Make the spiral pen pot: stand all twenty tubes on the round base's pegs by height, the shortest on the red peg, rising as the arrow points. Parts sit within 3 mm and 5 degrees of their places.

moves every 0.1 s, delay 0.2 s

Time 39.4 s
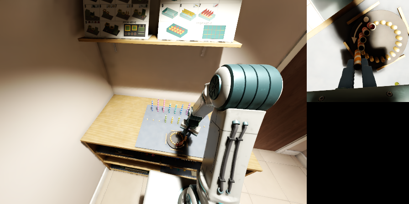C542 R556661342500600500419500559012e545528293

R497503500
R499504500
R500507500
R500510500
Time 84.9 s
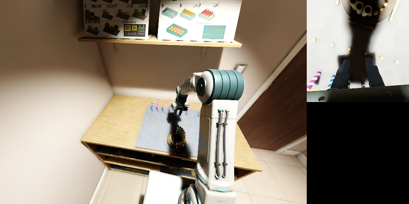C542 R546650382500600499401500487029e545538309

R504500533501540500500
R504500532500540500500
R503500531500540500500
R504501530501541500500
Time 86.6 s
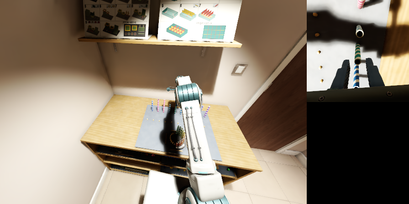C542 R549653415500600500501500600029e535564332

R498517500
R500514500
R500508500
R500503500
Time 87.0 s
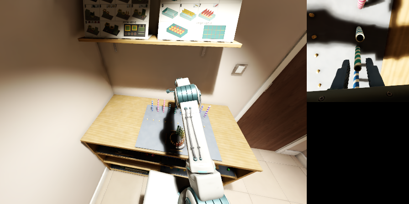C542 R549658415500600500500500600029e535566333

hold
R500500500500500500482
hold
hold
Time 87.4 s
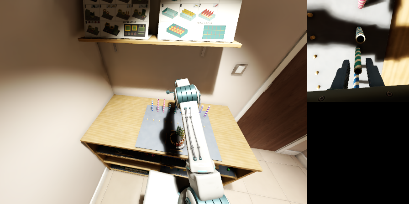C542 R549660415500600500500500600029e535567334

R500500500500500500497
hold
R500500500500500500497
R500500500500500500497
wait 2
R501489500
R500480498
R498477488
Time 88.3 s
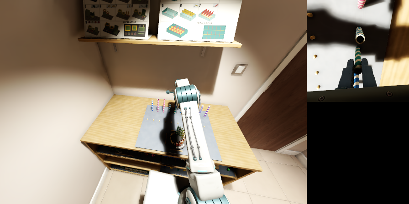C542 R549660415500600500500500600013e535567334

R495482476
R493487463
R491492454
R490495447
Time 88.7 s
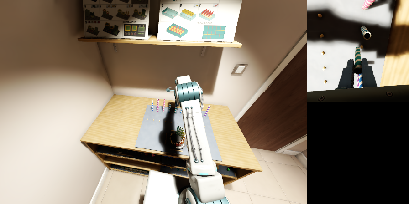C542 R548652410500600500501500600013e533560329

R489497445
R489499444
R489501444
R490501447
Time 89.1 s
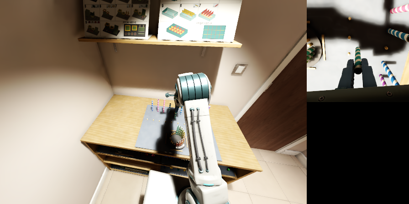C542 R544649390500600501501499600013e530544315

R491501452
R493502461
R495502472
R498501486499499500500
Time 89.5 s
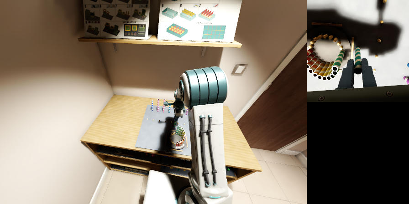C542 R540650368500600501501499600013e530533300

R499500495
hold
hold
R502500498
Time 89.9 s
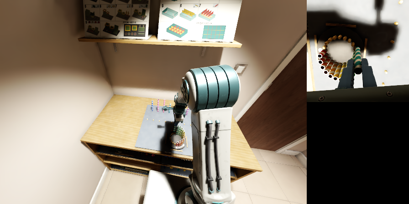C542 R539650360500600500500500600013e530530295

R503501495
R503501494
R502502495
R501503498
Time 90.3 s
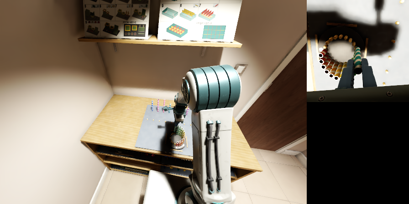C542 R539650359500600500500500600013e530530295

R500505500
R500507500
R500510500
R500511500
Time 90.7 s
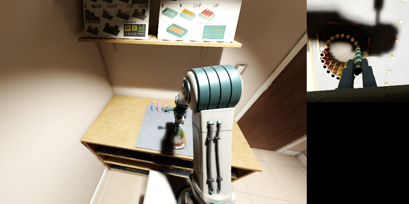C542 R540651358500600500500500600013e530530295

R500512500
hold
hold
R500500499
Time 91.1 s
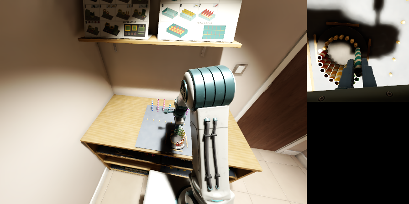C542 R540656358500600500500500600013e530532298

hold
R500500500500500500510
hold
hold
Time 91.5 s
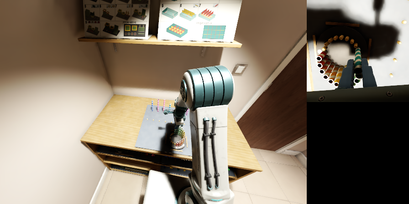C542 R540657358500600500500500600013e530532298

hold
hold
hold
R500490500
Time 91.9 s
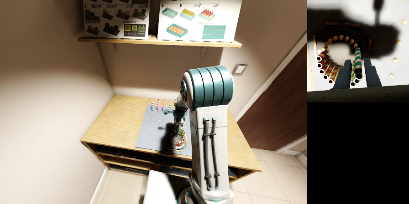C542 R540657358500600500500500600023e530532298

R500480501
R499476508500499500500
R499478518500498500506
R498483531500496500500
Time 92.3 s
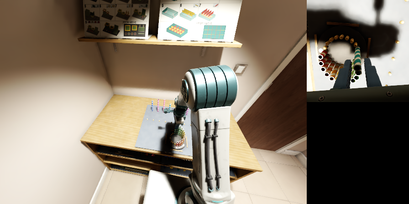C542 R540653358500600500500500600023e530531296

R497488540500494500500
R497494548500493500500
R497498552500492500500
R497501555500492500500
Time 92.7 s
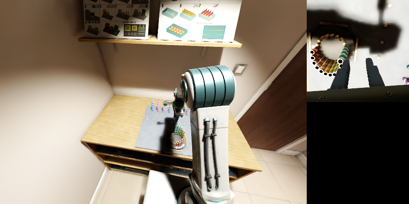C542 R539645369500600500494500600029e530533299

R497503556501492500500
R497506555501492500500
R497507552501492500500
R498509547500493500500
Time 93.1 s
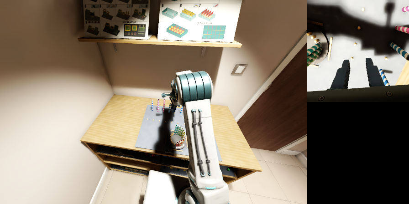C542 R537645392500600500483500598029e529544314

R498510541500494500500
R499510530501495500500
R500509519501496501500
R501505509
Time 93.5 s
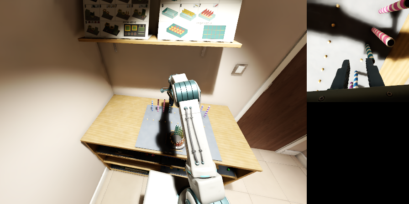C542 R536649412501600499472501596029e530560329

hold
hold
hold
R500500500
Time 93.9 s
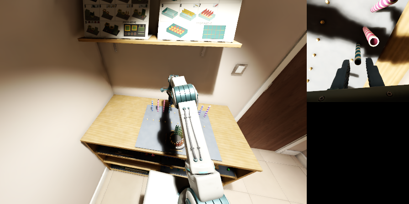C542 R536652417500600500469500595029e531566333

R500501500
R499507500
R499514500
R499517500
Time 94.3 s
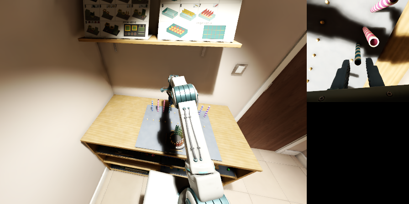C542 R536652417500600500469500595029e531565333

R500515500
R500509499
hold
hold
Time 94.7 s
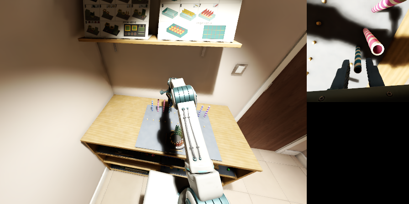C542 R535658417500600500469500595029e531568334

R500499500500500500482
hold
hold
R501500500500500500497
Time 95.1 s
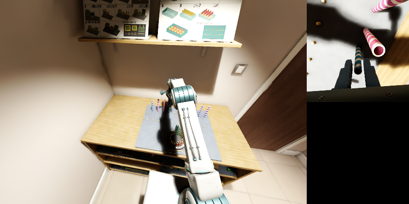C542 R535658417500600500469500595012e531568334

hold
hold
R500500500
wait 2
R500491501
R500482500
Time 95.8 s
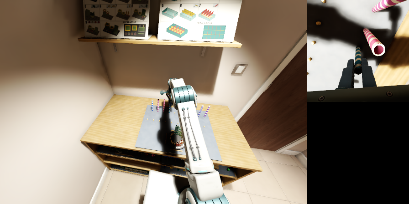C542 R535658417500600500469500595012e531568334

R500479492
R500483483
R499487472
R499491463
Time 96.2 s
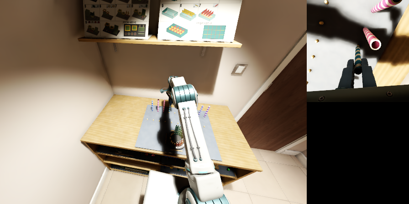C542 R535653416500600500469500595012e531565332

R499494455
R499497449
R498498445
R499499444
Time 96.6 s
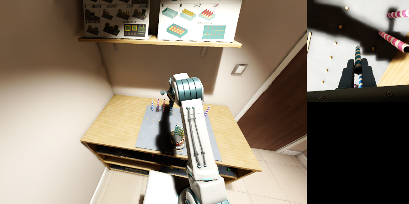C542 R535649402500600500469500595012e530551322

R499500445
R499501447
R499501452
R499501458500499500500
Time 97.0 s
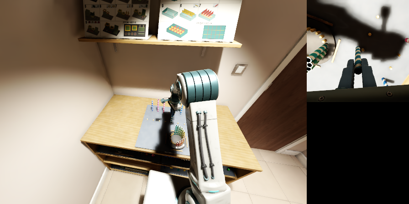C542 R535648379500600500469499595012e530537306

R499501468
R499501477
R500501488
hold
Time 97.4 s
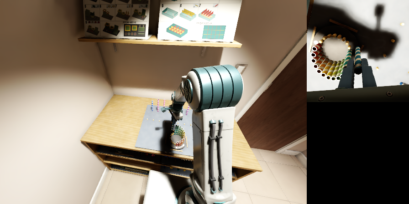C542 R535648361500600501468499595012e531530295

hold
hold
hold
R502500498
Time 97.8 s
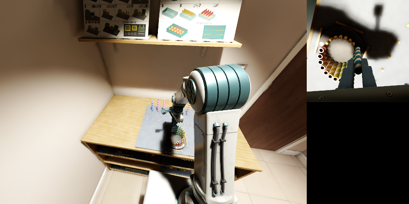C542 R535649358500600500469499595012e532529293

R504500496
R505501496
R503501497
R501503498
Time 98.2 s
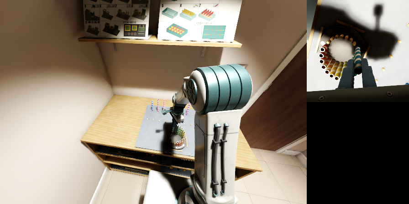C542 R536649357500600500468499595012e532529292

R501504499
R501507500
R500510500
R500512500
